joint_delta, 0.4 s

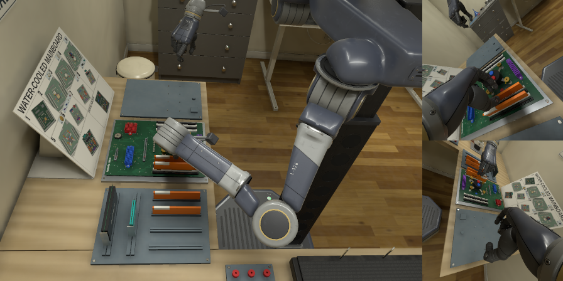R joints 90 90 -101 106 118 -55 -57, 384 -305 162, 0 0 -100, 50 87 0, 32, tips 15 15 109, 16 80 109, 6 44 74, -10 40 66, -21 39 60. L joints 52 49 -85 95 83 -71 -55, 413 76 75, 1 -8 -100, 0 100 -8, 16, tips 15 -31 124, 24 -62 126, 7 -63 126, -10 -40 66, -21 -39 60. Torso joints 608. Base. Camera 424 746 825, -12 -69 -72, -99 6 10

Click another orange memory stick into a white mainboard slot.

R500499499500499501500501t500500500i500500500m500500500r500500500l500500500 L570518505508529449454504t500502500i500498500m500498500r500500500l501500499 B500500500
